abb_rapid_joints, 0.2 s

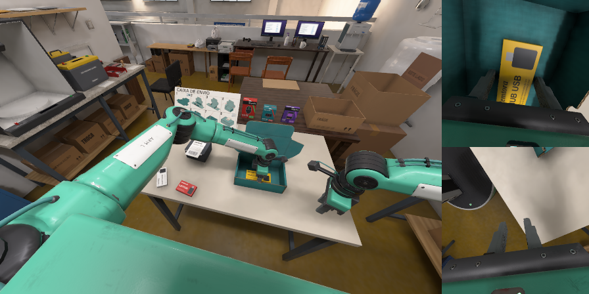R joints 111 60 -126 134 86 -70 0, 409 -268 178, -1 0 -100, 94 -34 -1, 30. L joints 82 2 -113 73 89 -66 -15, 584 -73 17, -1 0 -100, -100 -4 1, 70. Torso joints 749. Base. Camera 134 17 680, 67 16 -73, 24 -97 0
T_ROB_R: MoveAbsJ [110.8,60.3,-125.6,133.5,85.8,-70.5,0.4], vmax, fine, tool0;
T_ROB_R: g_MoveTo 29.9;
T_ROB_L: MoveAbsJ [81.5,1.7,-113.0,72.7,88.7,-65.6,-14.9], vmax, fine, tool0;
T_ROB_L: g_MoveTo 70.4;
Set_torso [749.2];
Set_base [0.0,0.0,0.0];

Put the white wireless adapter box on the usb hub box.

T_ROB_R: MoveAbsJ [111.0,60.3,-125.5,133.6,86.1,-70.6,0.3], vmax, fine, tool0;
T_ROB_L: MoveAbsJ [82.6,1.9,-113.1,73.6,89.4,-65.8,-14.6], vmax, fine, tool0;
Set_torso [747.3];
Set_base [-0.1,0.0,0.0];
